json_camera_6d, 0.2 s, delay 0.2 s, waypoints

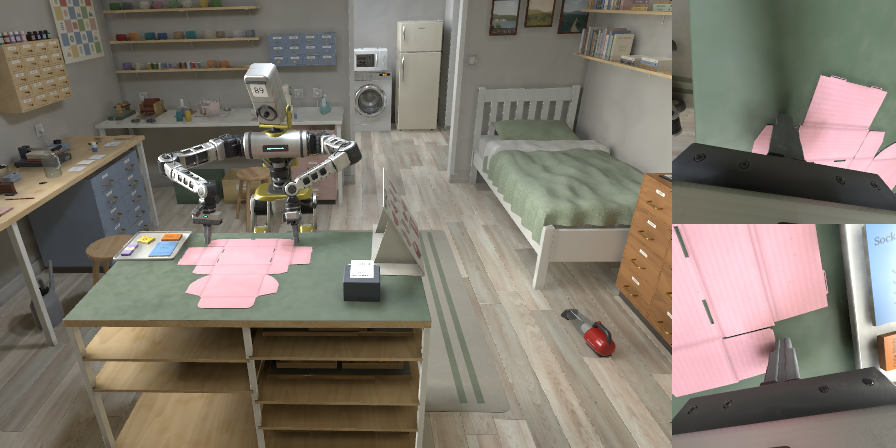R -528 68 1940, -6 97 23, -100 -7 3, 0. L -162 64 1923, 9 98 16, -5 16 -98, 0. Base. Camera 1704, -3 -91 -42
{"right": {"position": [-0.528, 0.068, 1.940], "rotation": [-0.042, 0.228, -0.973, -0.997, -0.068, 0.027], "gripper": 0.000}, "left": {"position": [-0.162, 0.064, 1.923], "rotation": [0.995, -0.081, -0.066, -0.052, 0.165, -0.985], "gripper": 0.000}, "base": [0.000, 0.000, 0.000]}

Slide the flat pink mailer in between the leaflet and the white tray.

{"right": {"position": [-0.523, 0.051, 1.977], "rotation": [-0.050, 0.292, -0.955, -0.997, -0.065, 0.032], "gripper": 0.000}, "left": {"position": [-0.158, 0.049, 1.959], "rotation": [0.995, -0.075, -0.069, -0.049, 0.235, -0.971], "gripper": 0.000}, "base": [0.000, 0.000, 0.000]}
